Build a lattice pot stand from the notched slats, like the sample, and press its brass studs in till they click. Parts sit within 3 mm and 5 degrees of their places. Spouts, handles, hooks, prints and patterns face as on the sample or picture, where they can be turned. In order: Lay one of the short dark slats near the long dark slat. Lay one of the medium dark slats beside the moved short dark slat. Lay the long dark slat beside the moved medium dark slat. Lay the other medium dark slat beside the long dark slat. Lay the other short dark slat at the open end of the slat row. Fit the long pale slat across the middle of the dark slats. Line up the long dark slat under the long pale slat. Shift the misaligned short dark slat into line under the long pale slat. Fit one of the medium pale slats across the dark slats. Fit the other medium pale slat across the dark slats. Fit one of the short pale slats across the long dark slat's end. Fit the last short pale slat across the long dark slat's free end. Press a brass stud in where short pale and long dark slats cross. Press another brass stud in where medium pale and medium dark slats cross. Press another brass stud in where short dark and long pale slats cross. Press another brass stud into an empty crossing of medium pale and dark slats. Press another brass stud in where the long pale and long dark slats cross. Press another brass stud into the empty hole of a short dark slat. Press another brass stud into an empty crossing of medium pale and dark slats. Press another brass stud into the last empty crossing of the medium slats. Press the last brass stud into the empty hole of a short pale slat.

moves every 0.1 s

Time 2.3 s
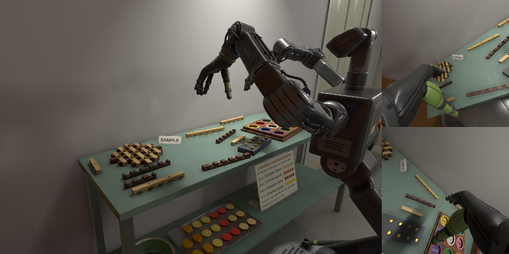C519 R581555555501600500430501571096t515488623i521606624m504606625r487607622l472604602e657519586 L524544475501600500570499428096t515512623i521394624m504394625r487393622l472396602e559533394

R501499500 L501499500
R501497500 L502496500
R502490500e500491500 L502490500e500492500
R502482500e500482500 L501482500e500484500
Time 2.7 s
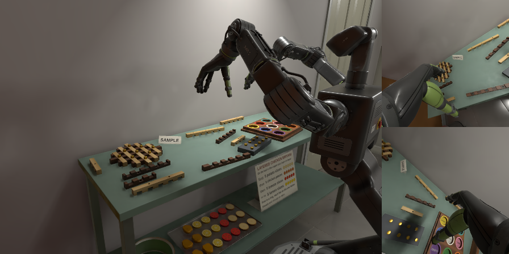C519 R581552555501600500430501571096t515488623i521606624m504606625r487607622l472604602e657518586 L525541475501600500570499428096t515512623i521394624m504394625r487393622l472396602e559532395

R502475500e500477499 L501475501e500478500
R501474500e499478499 L501473501e501476501
R501476500e499479499 L502476500e501478500
R501480500e499480500 L502479500e500481499
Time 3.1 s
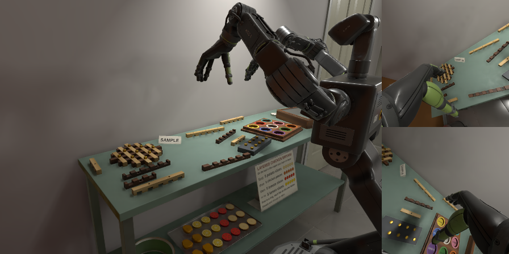C519 R581543555501600500430501571096t515488623i521606624m504606625r487607622l472604602e657508585 L524532475501600500570499428096t515512623i521394624m504394625r487393622l472396602e559521395

R502480500e500479500 L502479500e499481500
R502480500e500480500 L501480500e499482500
R502486501e499483501 L501486500e498487499
R501494501
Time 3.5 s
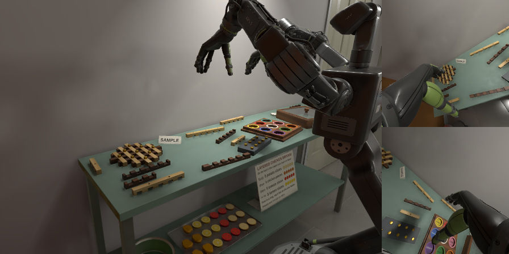C519 R581535555501600500430501571096t515488623i521606624m504606625r487607622l472604602e657500586 L524524475501600500570499428096t515512623i521394624m504394625r487393622l472396602e559513395

L502498500
hold
hold
hold
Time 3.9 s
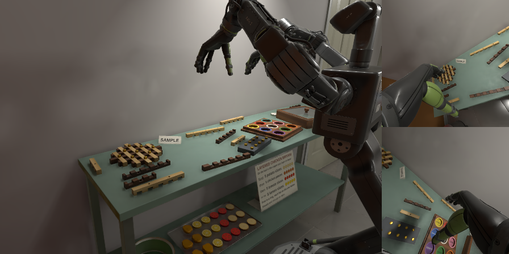C519 R581535555501600500430501571096t515488623i521606624m504606625r487607622l472604602e657499586 L524524475501600500570499428096t515512623i521394624m504394625r487393622l472396602e559513394

hold
R502499500 Li499500500m500508500r500503501
Li497500500m500530494r500525500l501510505
Li495500500m501552474r501555484l504540505
Li495500500m502549454r502557458l507562483
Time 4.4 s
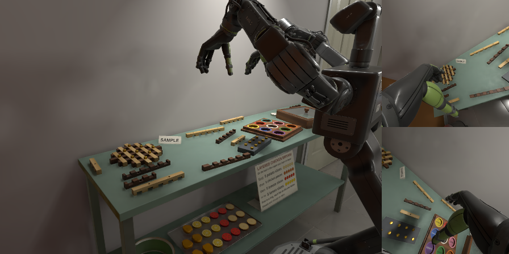C519 R581535555501600500430501571096t515488623i521606624m504606625r487607622l472604602e657499586 L524524475501600500570499428091t515512623i519394624m504417622r487412622l473403606e559513394

Lm502528459r502535448l506550456
Lm501508477r501511468l503521457
Ll500501478
Lr501500498l500499495
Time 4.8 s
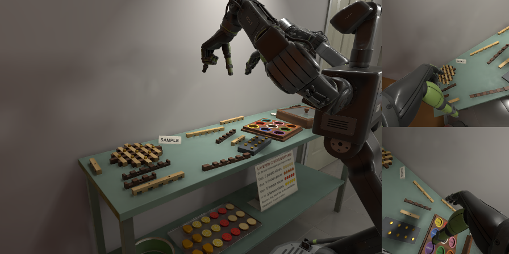C519 R581535555501600500430501571096t515488623i521606624m504606625r487607622l472604602e657499586 L524524475501600500570499428072t515512623i515395624m506456575r490460571l479461564e559513394

Lr501500498l501500498
Lr500500498l501500498
Lr500500498 B500497498
Lr500500498l500500498 B500488493
Lr500500498 B499475487
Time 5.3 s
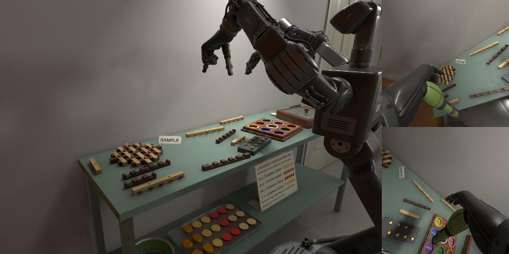C519 R581535555501600500430501572096t515488623i521606624m504606625r487607622l472604602e660499587 L525524476501600500569499428072t515512623i515395624m506456575r490460568l479461561e560513397

B499463481
B498454475
B498446470
B497440467
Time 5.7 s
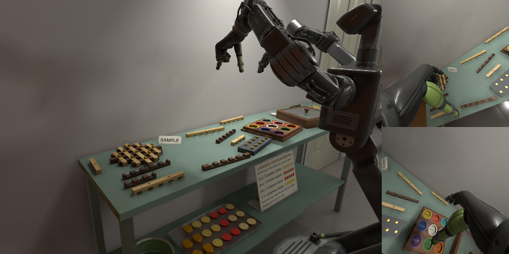C519 R604535575501600500436501577096t515488623i521606624m504606625r487607622l472604602e683499600 L541524501501600500564499423072t515512623i515395624m506456575r490460567l479461560e569512417

B497437466
B497436465
B497437466
B497441468
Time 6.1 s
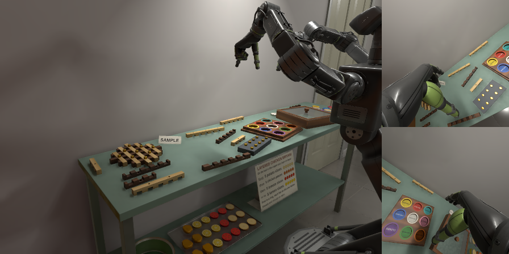C519 R635535598501600500444501583096t515488623i521606624m504606625r487607622l472604602e716499614 L565524530501600500555499417072t515512623i515395624m506456575r490460567l479461560e583513444

B498448471
B499456476
B499465481
R497499497 B499477487
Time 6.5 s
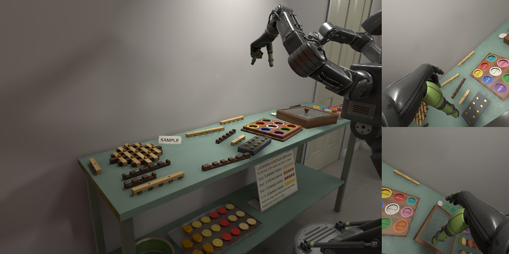C519 R660535613500600499451501587096t515488623i521606624m504606625r487607622l472604602e741499623 L585524551501600500549499413072t515512623i515395624m506456575r490460567l479461560e596513463

B500489494
B501494497
B503488493
B506476486
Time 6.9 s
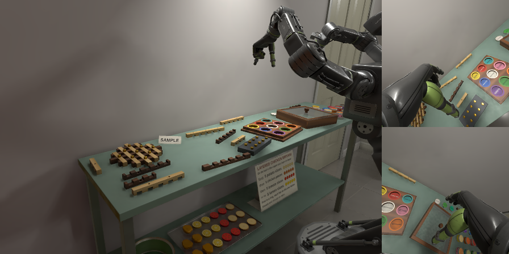C519 R663535615501600500453501588096t515488623i521606624m504606625r487607622l472604602e747499625 L587525555501600500547500412072t515512623i515395624m506456575r490460567l479461560e599513469

B509463480
B511453474
B513446470
B514441467
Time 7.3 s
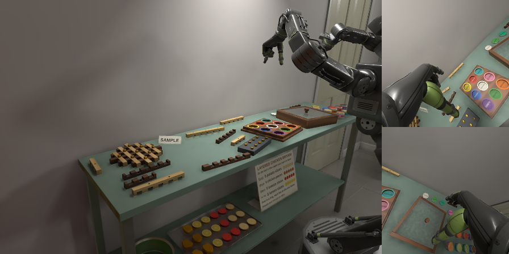C519 R688535634500600499459501591096t515488623i521606624m504606625r487607622l472604602e771499636 L607524579500600500540499408072t515512623i515395624m506456575r490460567l479461560e611512490

B514437465
B514437465
B514440466
B513444468
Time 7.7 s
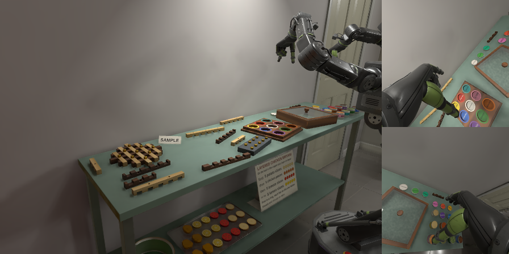C519 R720535654501600499469501595096t515488623i521606624m504606625r487607622l472604602e802499647 L634524608501600500530499405072t515512623i515395624m506456575r490460567l479461560e629513520

B512450471
B510459477
B507469483
B505479489
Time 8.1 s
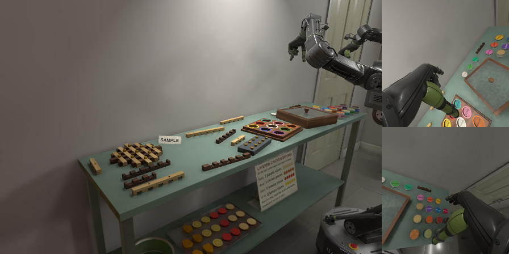C519 R743535665500600499476501597096t515488623i521606624m504606625r487607622l472604602e826499653 L655524625500600499524499403072t515512623i515395624m506456575r490460567l479461560e643514539

B502491495
hold
hold
hold
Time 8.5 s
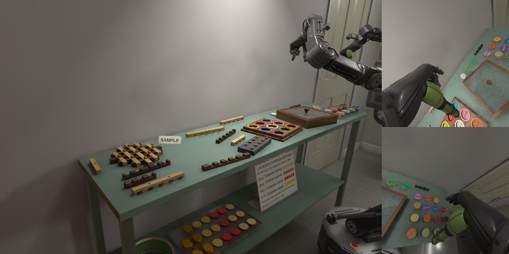C519 R747535666501600500477501597096t515488623i521606624m504606625r487607622l472604602e828499653 L657524628501600500522499403072t515512623i515395624m506456575r490460567l479461560e645514541

hold
hold
hold
hold
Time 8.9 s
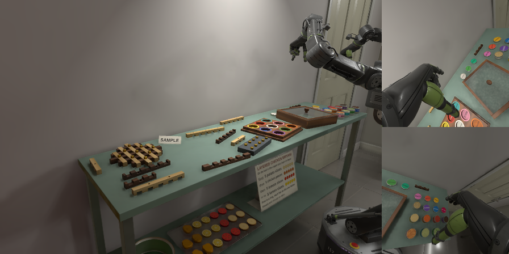C519 R748535667500600499477501597096t515488623i521606624m504606625r487607622l472604602e829499653 L658524628501600499522499403072t515512623i515395624m506456575r490460567l479461560e645513541

hold
hold
hold
R503499500
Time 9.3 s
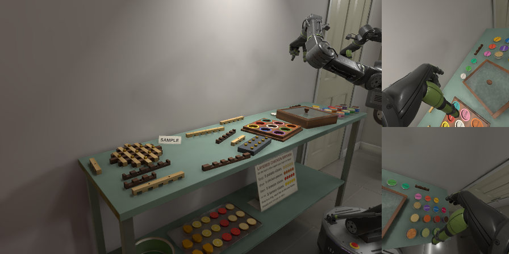C519 R747535666501600499477501597096t515488623i521606624m504606625r487607622l472604602e829499653 L657524628501600500522499403072t515512623i515395624m506456575r490460567l479461560e645513541

hold
hold
hold
hold
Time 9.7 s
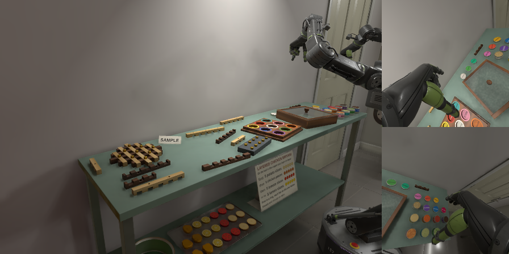C519 R747535667501600499477501597096t515488623i521606624m504606625r487607622l472604602e829499653 L658524628501600500522499403072t515512623i515395624m506456575r490460567l479461560e645513541

hold
hold
hold
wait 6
R511499504
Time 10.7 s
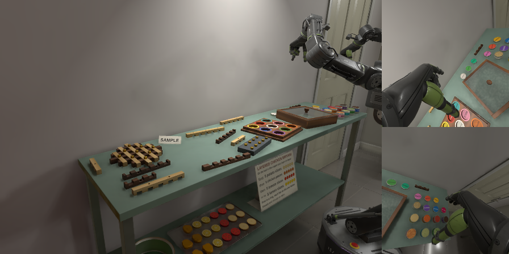C519 R748535667501600499477501597096t515488623i521606624m504606625r487607622l472604602e829499653 L658524628501600500522499403072t515512623i515395624m506456575r490460567l479461560e645513541

R521500511
R532501518
R538502522
R538503522
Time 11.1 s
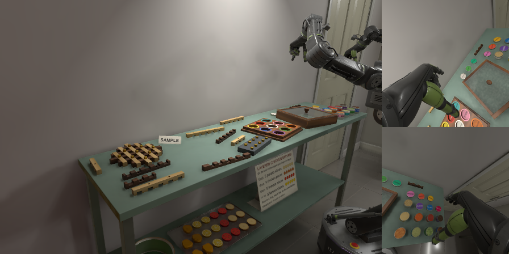C519 R761536675500600499477501597096t515488623i521606624m504606625r487607622l472604602e841503654 L658524628501600500522499403072t515512623i515395624m506456575r490460567l479461560e645513541

R534505519501500500500
R526507514
R518508510 L501499499
R510505504
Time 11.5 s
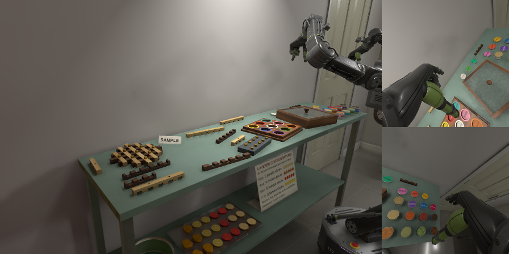C519 R771539681500600500477500597096t515488623i521606624m504606625r487607622l472604602e852508653 L658524628501600500522499403072t515512623i515395624m506456575r490460567l479461560e645513541

hold
hold
R501498499
hold
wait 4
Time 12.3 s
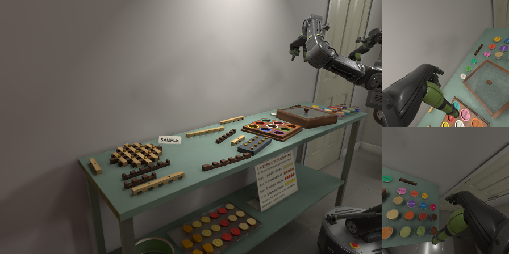C519 R771539681500600500477500597096t515488623i521606624m504606625r487607622l472604602e852509653 L658524628501600500522499403072t515512623i515395624m506456575r490460567l479461560e645513541

L499500499500499500500
L495504499500497498500
L491509499500495496500
L486515500500493495500e494518500
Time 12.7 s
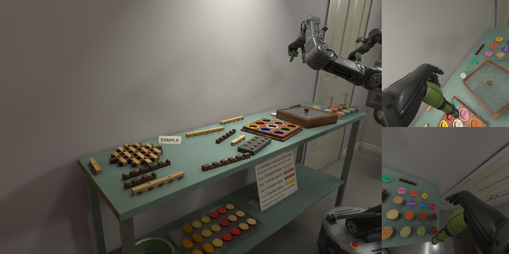C519 R771539681500600500477500597096t515488623i521606624m504606625r487607622l472604602e852509653 L655526628504600499526498404072t515512623i515395624m506456575r490460567l479461560e644516541

L483521501500491493500e493524501
L482526503499489491500e492529503
L482532506499489490500e492533507
L485538510498489490500e492536511
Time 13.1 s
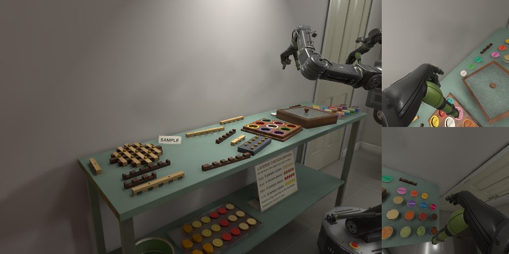C519 R771539681500600500477500597096t515488623i521606624m504606625r487607622l472604602e852509653 L648538630517598500540493409072t515512623i515395624m506456575r490460567l479461560e641529543

L491543514497489490500e493538518
L498546520495489490500e494540523
L506548526494490491500e497540531
L515546532494492493500e500538538
